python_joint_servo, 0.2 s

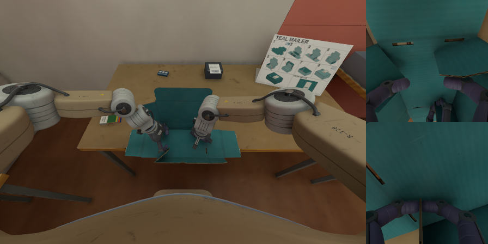R joints 71 0 -109 67 -60 -24 93, 423 -84 -1, 24 -1 -97, 44 89 10, 0, tips 0 -18 125, 0 -2 127. L joints 74 20 -103 89 -50 -11 -28, 386 77 46, 8 -34 -94, 100 -1 9, 48, tips 0 32 130, 0 -33 131. Torso joints 554. Base. Head 0 55. Camera 88 1 632, 57 0 -82, 0 -100 0
right.servo_j([1.247, 0.007, -1.897, 1.176, -1.052, -0.415, 1.628])
right.gripper.move(0.000)
right.move_thumb(0.000, -0.018, 0.125)
right.move_index(0.000, -0.002, 0.127)
left.servo_j([1.296, 0.356, -1.804, 1.559, -0.869, -0.198, -0.488])
left.gripper.move(0.048)
left.move_thumb(0.000, 0.032, 0.130)
left.move_index(0.000, -0.033, 0.131)
torso.move(0.554)
base.move(0.000, 0.000, 0.000)
head.move(0.000, 0.961)

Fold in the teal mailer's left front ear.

right.servo_j([1.225, 0.011, -1.913, 1.162, -1.014, -0.422, 1.611])
right.move_thumb(0.000, -0.013, 0.126)
right.move_index(0.000, -0.012, 0.123)
left.servo_j([1.294, 0.429, -1.809, 1.638, -0.841, -0.259, -0.503])
left.gripper.move(0.049)
